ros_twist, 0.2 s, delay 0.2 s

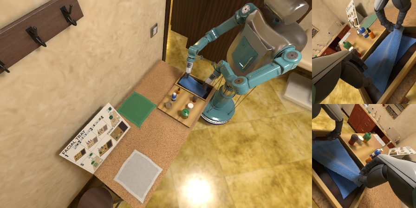R 498 -80 89, 0 0 -100, 59 81 0, 0, tips 17 42 122, 21 58 125, 6 57 125. L 367 50 76, 0 -1 -100, -88 -47 0, 29, tips 15 -25 124, 21 -69 125, 4 -69 125. Base. Camera 991 701 1223, -12 -45 -89, -97 24 1

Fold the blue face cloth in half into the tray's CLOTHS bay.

right_twist: {linear: {x: 0.000, y: 0.000, z: 0.000}, angular: {x: 0.00, y: 0.00, z: 0.00}}
right_gripper: {position: 0.000}
right_thumb: {thumb_x: 0.000, thumb_y: 0.000, thumb_z: 0.000}
right_index: {index_x: 0.000, index_y: 0.000, index_z: 0.000}
right_middle: {middle_x: 0.000, middle_y: 0.000, middle_z: 0.000}
left_twist: {linear: {x: -0.005, y: -0.009, z: -0.005}, angular: {x: 0.00, y: 0.00, z: -0.39}}
left_gripper: {position: 0.030}
left_thumb: {thumb_x: 0.000, thumb_y: 0.000, thumb_z: 0.000}
left_index: {index_x: 0.000, index_y: 0.000, index_z: 0.000}
left_middle: {middle_x: 0.000, middle_y: 0.000, middle_z: 0.000}
cmd_vel: {linear: {x: 0.000, y: 0.000}, angular: {z: 0.00}}
